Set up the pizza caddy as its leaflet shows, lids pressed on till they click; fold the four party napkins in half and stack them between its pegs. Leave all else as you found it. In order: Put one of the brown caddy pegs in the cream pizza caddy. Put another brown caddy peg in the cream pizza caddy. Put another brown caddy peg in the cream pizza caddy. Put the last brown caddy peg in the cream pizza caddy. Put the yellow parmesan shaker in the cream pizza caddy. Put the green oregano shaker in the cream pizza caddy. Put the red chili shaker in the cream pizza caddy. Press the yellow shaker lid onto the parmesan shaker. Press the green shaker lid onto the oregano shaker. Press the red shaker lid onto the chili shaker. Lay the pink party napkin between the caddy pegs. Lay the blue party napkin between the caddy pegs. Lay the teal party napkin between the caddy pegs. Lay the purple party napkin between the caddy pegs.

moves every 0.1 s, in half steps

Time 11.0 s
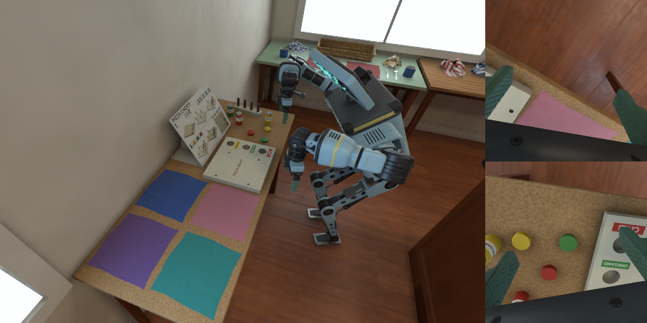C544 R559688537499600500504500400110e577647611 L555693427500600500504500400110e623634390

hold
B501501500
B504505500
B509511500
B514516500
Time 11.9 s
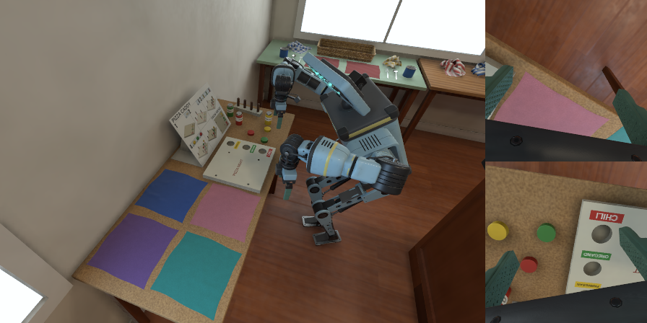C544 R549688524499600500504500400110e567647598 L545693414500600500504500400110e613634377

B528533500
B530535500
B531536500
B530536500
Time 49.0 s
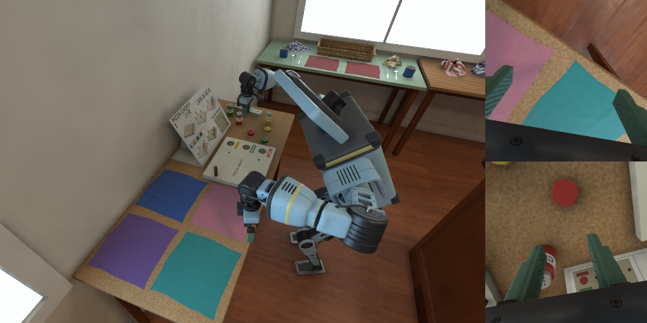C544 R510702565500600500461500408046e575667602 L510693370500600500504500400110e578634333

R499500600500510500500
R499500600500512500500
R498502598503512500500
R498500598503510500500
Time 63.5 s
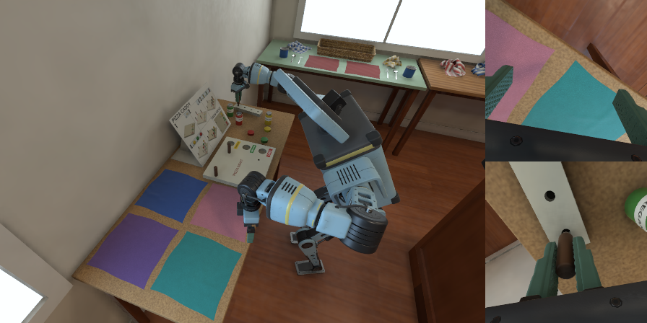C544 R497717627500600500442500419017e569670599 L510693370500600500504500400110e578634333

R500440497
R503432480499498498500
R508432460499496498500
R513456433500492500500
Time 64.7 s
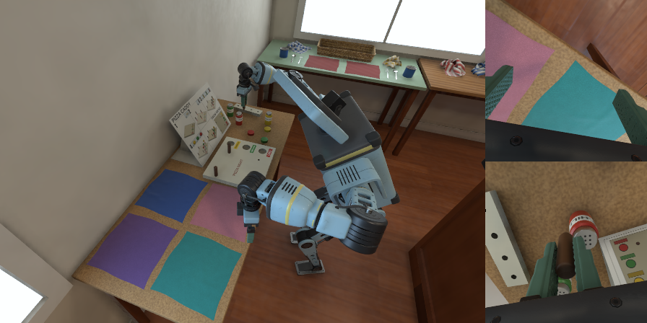C544 R507700582500600501459501409017e578667603 L510693370500600500504500400110e578634333

R519502401499488498500
R519502401497488500500
R520502403497488500500
R520500403497488500500
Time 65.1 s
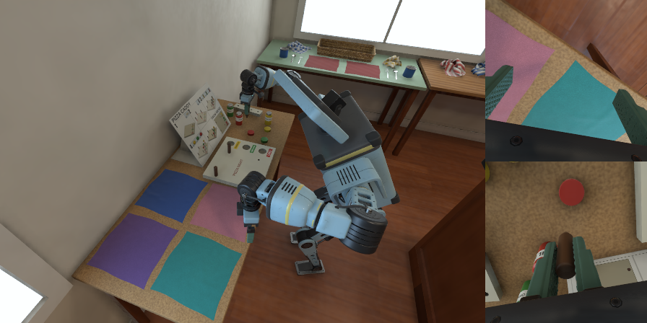C544 R512700561500600501467500405017e574666601 L510693370500600500504500400110e578634333

R520500403499488498500e464482482
R520500403499486498500e463478480
R520500403499488498500
R520500403499488498500
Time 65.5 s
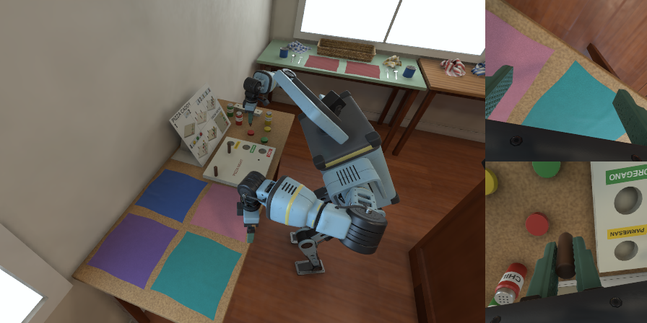C544 R516700542500600501476501403017e565662597 L510694370500600500504500400110e578635333

R519500404498488501500
R520500406498488501500
R522500405499488498500e444478454
R519500404499488498500e441474444
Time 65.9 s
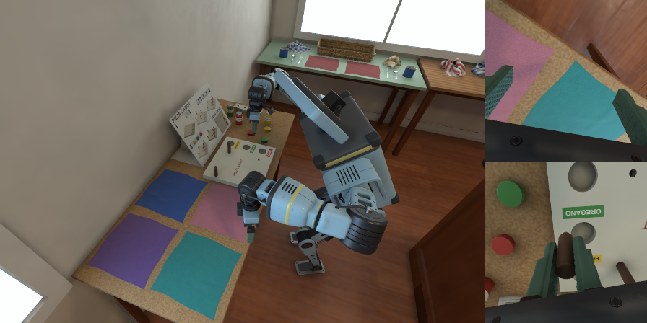C544 R521700519500600500486500401017e553658588 L510693370500600500504500400110e578634333

R519500404500488500500e442474438
R520504406500488500500e444478434
R519510411498488501500e451484437
R515528432498492501500
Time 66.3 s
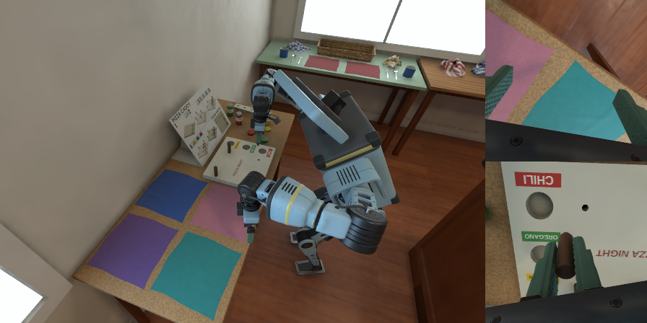C544 R526701498500600500495500400017e541653573 L510693370500600500504500400110e578634333

R510546453500494500500
R505554476
R502552493
R501540502
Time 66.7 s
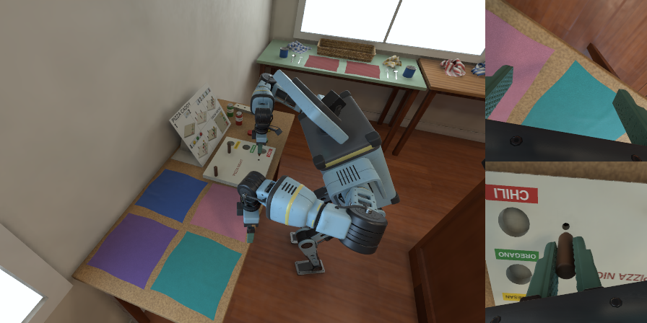C544 R527712491500600500498500400017e536658568 L510693370500600500504500400110e578635333

R500526500
R500512500
hold
hold
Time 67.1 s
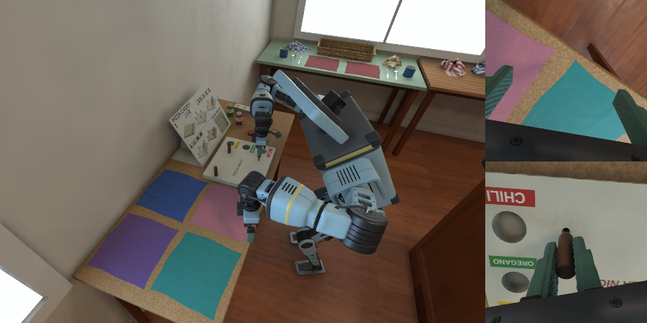C544 R527715491500600500498500400017e535660568 L510693370500600500504500400110e578635333

hold
hold
R500504500
R500510500
R500514500
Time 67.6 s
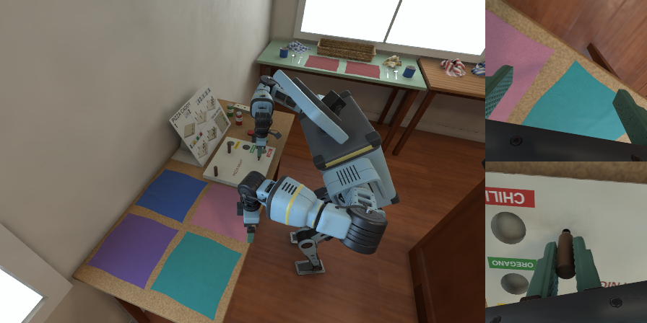C544 R527717491500600500498500400017e535660568 L510693370500600500504500400110e578635333

R500514500
R500514500
R500512500e500500500
R500512500e500500500
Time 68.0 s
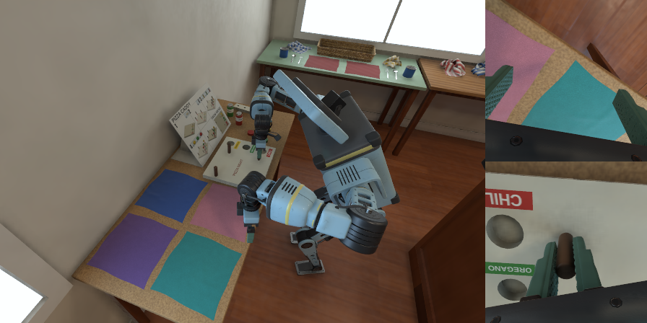C544 R527720491500600500498500400017e535662568 L510693370500600500504500400110e578634333

R500510500e500500500
R500506500e499504498
Re499504498
hold
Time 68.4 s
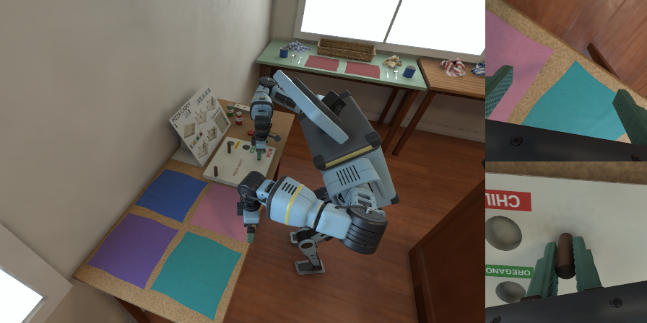C544 R527721491500600500498500400017e535662568 L510693370500600500504500400110e578635333

hold
R500506500
R500512500
R501514502
R501518502
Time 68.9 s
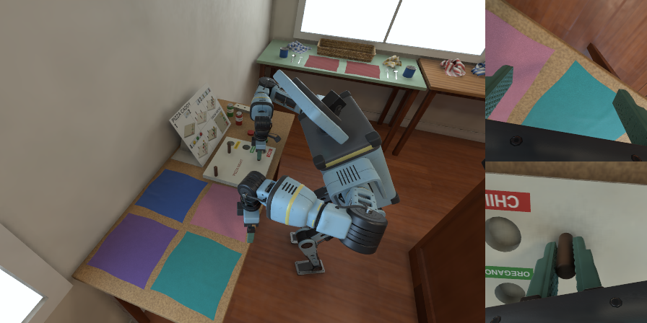C544 R527722491499600500498500400017e535663568 L510693370500600500504500400110e578635333

hold
hold
R500510500
R500504500500500497529
hold
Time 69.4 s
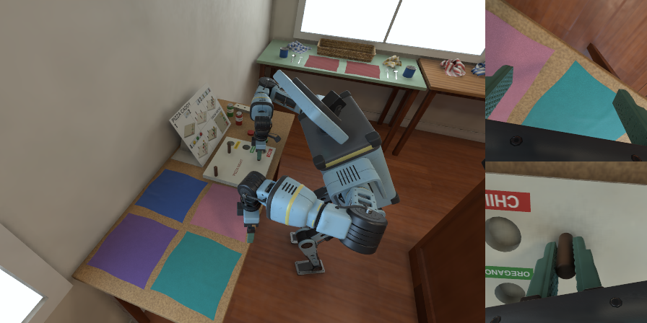C544 R527722491500600500498500400021e535663568 L510694370500600500504500400110e578635333

R500502500
hold
hold
hold
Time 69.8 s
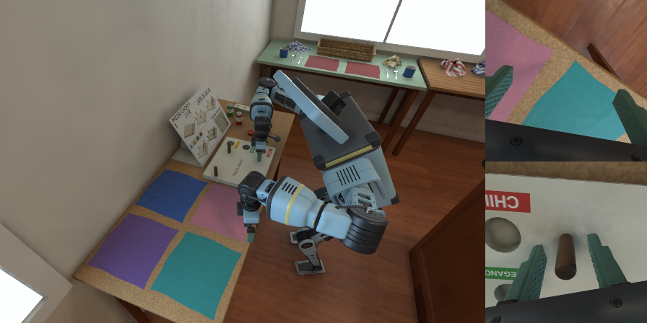C544 R527722491500600500498500400046e535663568 L510693370500600500504500400110e578635333

R500490500
R500478500
R500462500e506474501
R500448500
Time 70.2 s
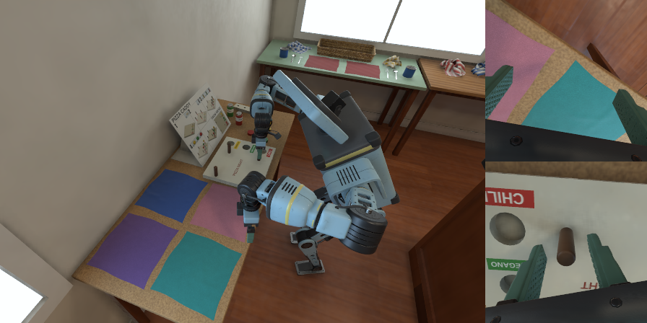C544 R527717491500600500498500400046e535660568 L510693370500600500504500400110e578635333

R502430506
R504424519500502500503
R510442550500506500500
R517468580500508500500e557496570
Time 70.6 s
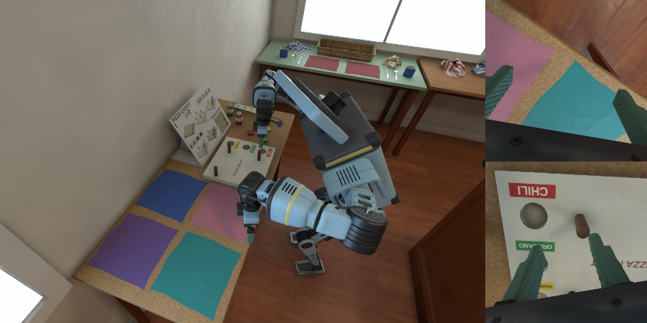C544 R529702499500600500495500400049e540655573 L510693370500600500504500400110e578635333

R520488595499508498500e571510582
R522496598499508498504e578518579
R521500596500508500500
R521500596500508500500
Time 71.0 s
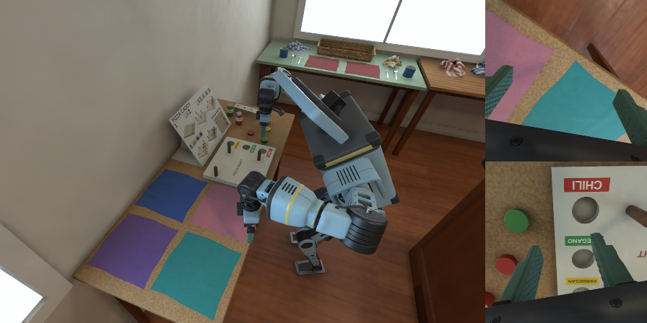C544 R533701521500600499489499401053e557658591 L510693370500600500504500400110e578635333

R520500597502510499500
R521502599502510499505
R521502599500508500500
R520500597500508500500
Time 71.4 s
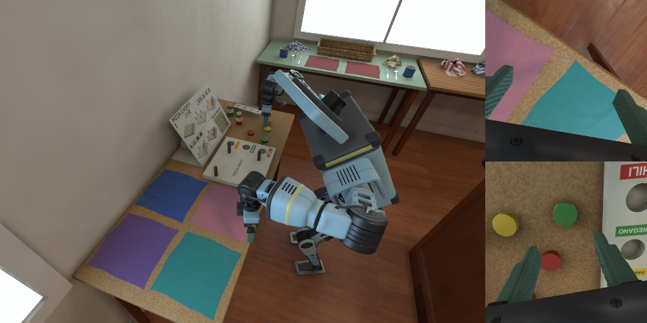C544 R538701543500600499482499402058e578667603 L510693370500600500504500400110e578635333

R521500596502510499500
R520500597503510500505
R520500597501508502500
R520500597500508500500
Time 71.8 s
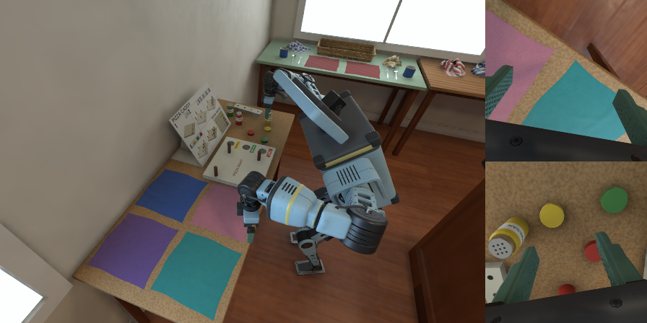C544 R542701565500600499475499403063e598673608 L510693370500600500504500400110e578635333

R520502597502508499500e566528501 Le502500499
R519508593502508499503e560522500
R516528575503508500500
R512550553503506500500
